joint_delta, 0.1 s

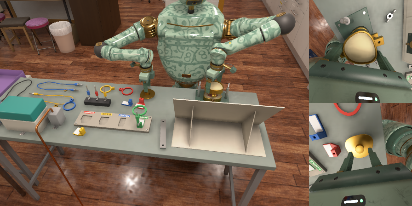R joints 78 57 -73 137 -140 121 133, 353 -216 58, -2 -1 -100, -99 11 1, 45. L joints -46 143 54 136 121 -73 -17, 351 154 97, 0 0 -100, 82 -57 0, 96. Torso joints 274. Base. Camera 1342 30 855, -72 -15 -67, -17 98 -4

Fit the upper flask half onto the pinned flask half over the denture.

R492500495499491493503500 L503500500501503499501490 B500500500
